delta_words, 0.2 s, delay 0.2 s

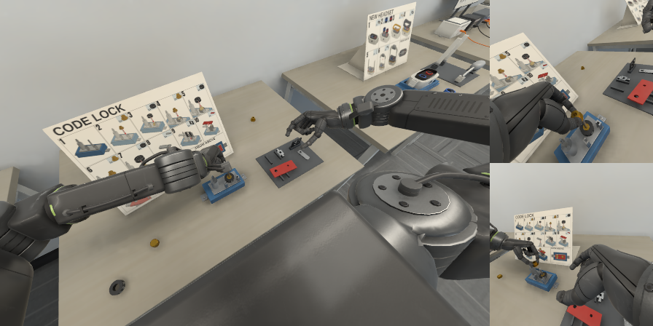R 142 355 323, -62 64 -45, -59 0 81, 29, tips 12 11 104, 13 68 105, 5 36 62, -8 34 55, -19 34 49. L -62 426 278, 35 93 8, 12 4 -99, 3, tips 13 -29 104, 13 -50 105, 5 -38 53, -9 -36 47, -18 -35 43. Base. Camera 548, 0 83 56, 100 0 0

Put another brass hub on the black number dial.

R left 1 near 1 open 1t500500500i500500500m500500499r500500500l500500500 L right 7 down 12 away 6 tipaway 0 close 3t501488496i502512496m500501501r500500500l500500500
